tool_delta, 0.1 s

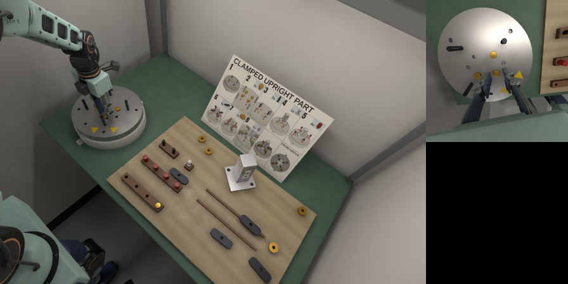R -308 710 570, 0 100 1, 84 0 -54, 33. Base. Camera 821, 10 83 55, 99 -12 0

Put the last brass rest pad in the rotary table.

R505527488500500500500
